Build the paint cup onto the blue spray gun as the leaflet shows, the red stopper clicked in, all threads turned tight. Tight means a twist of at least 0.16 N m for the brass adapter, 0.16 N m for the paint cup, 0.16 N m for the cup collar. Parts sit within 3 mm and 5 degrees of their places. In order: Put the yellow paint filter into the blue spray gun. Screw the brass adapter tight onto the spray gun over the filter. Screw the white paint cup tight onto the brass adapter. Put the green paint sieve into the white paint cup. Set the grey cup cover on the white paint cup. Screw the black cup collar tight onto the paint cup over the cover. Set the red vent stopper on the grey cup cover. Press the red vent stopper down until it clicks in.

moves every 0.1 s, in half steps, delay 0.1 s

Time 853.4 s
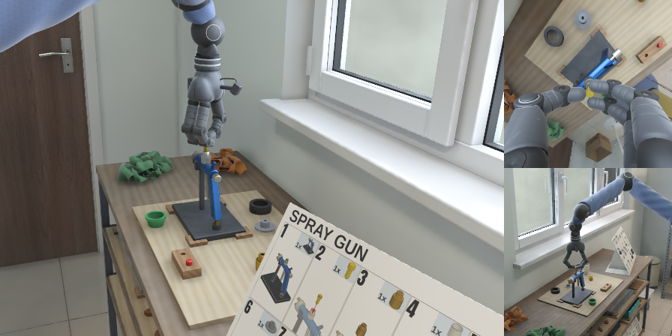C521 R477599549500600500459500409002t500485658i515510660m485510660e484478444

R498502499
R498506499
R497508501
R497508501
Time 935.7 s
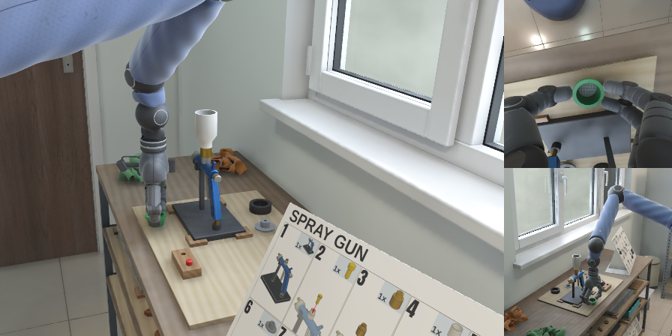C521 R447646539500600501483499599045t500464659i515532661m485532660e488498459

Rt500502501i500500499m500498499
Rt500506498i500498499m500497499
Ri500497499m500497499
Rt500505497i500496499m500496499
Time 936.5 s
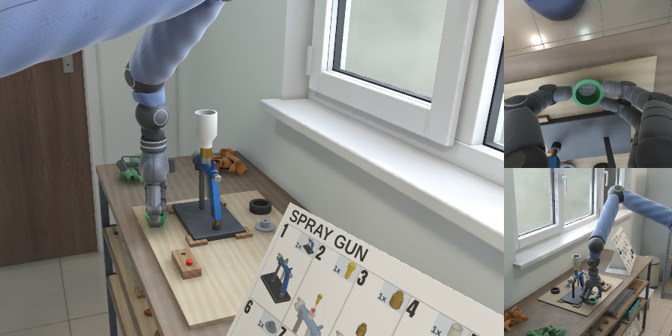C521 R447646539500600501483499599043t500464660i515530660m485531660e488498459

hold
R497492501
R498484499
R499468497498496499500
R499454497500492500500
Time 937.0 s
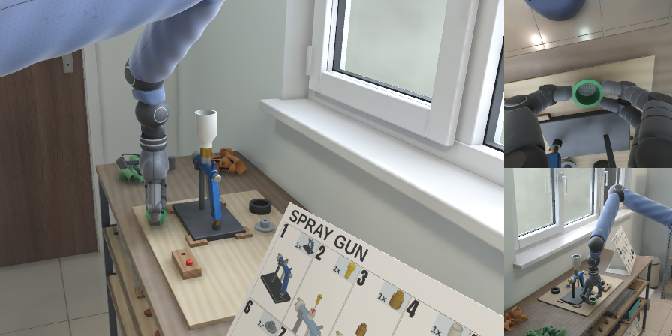C521 R447643539500600500482500598043t500464660i515530660m485531660e487496458

R501436498501488498500e493458475
R502424494501484498500e489448469
R504414495502480501500e486440461
R508406497502476501500
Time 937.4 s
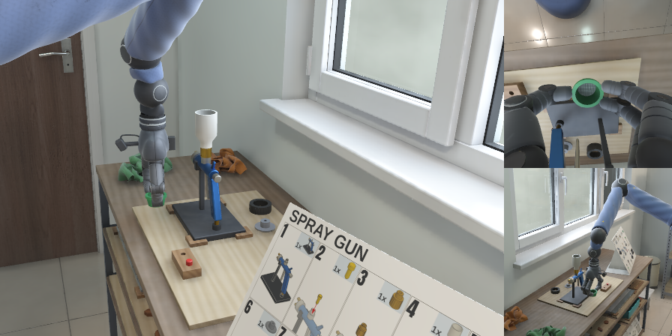C521 R448627538500600502471498596043t500464660i515530660m485531660e485484451

R512398497502474501500
R514396497501474503500e483442449
R515396500501472503500e480440452
R519396502502470501500e477442453
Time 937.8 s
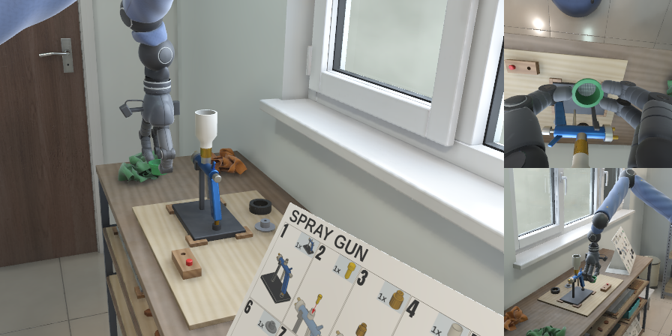C521 R452605538499600504452496587043t500464660i515530660m485531660e481470440

R524398504502470501500t500503499i500496498m500496498e478450455
R529402508502470501500e477456462
R534410513501470503500e478460471
R539416517501468503500e478464480
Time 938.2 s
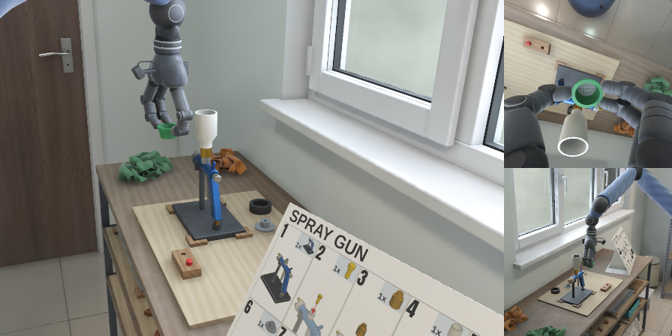C521 R458584539497600505433494574043t500464660i515529659m485530659e475459431

R543430521502470501500e480472491
R547442523502472501500e481480503
R550458526502474501500e485488515
R549472528500478500500e490494524
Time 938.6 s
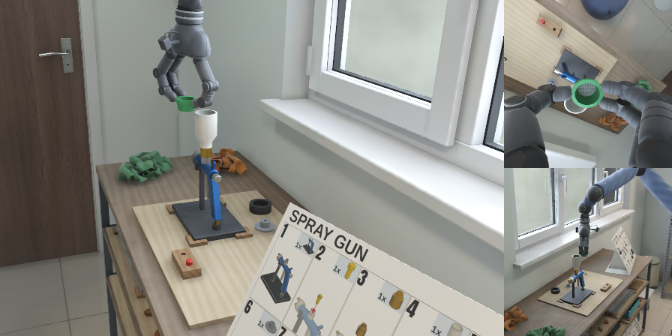C521 R469571544494600506418492557043t500464660i515529659m485530659e471454430

R543484527500482500500e494500530
R533494523500486500500e496502524
R519500512501492498500
R503504503
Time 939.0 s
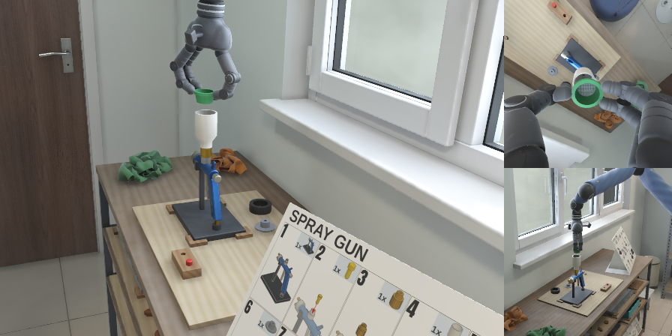C521 R477570548493600505413491548043t500464660i515529659m485530659e469454435

hold
hold
hold
R497504503
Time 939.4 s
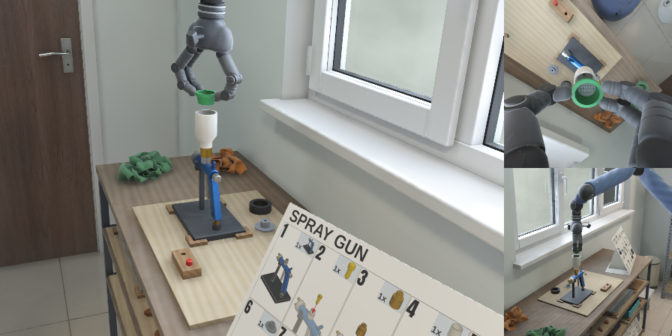C521 R477570548493600505413492548043t500464660i515529659m485530659e470454435

R497510501499500497500
R496514500500500496500
R496516500500500496500
R497514501
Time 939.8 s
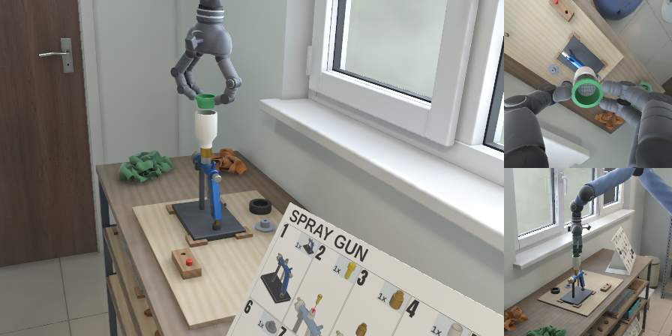C521 R477574548496600505412494548043t500464660i515529659m485530659e470455436

R497512501
R496508500
R496508498
R498508499
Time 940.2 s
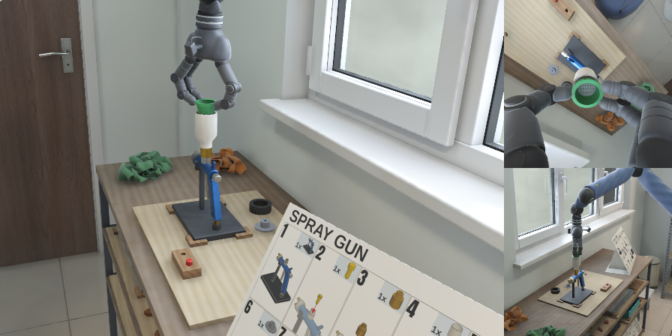C521 R477576548496600505412494548043t500464660i515529659m485530659e471456437

R497508501
R497510501
R496512500
R496512500
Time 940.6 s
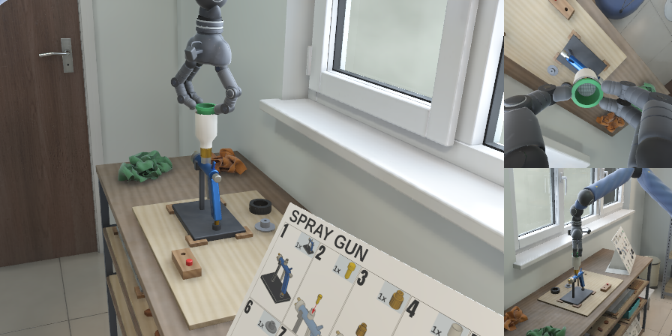C521 R477579548496600505412494548043t500464660i515529659m485530659e472458437

R496512500
hold
hold
hold
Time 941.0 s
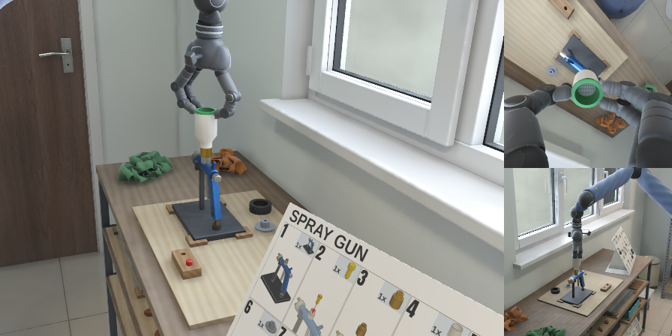C521 R477581548496600505412494548043t500464660i515529659m485530659e473459438

R497500501
hold
hold
R497502501
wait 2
Rt500503500
Rt500501500i500499500m500499500
Rt500499501i500501500m500501500
Rt500498503i500502500m500502500
Rt500497506i500503500m500503501
Rt500496507i500504502m500504503
Rt500499503
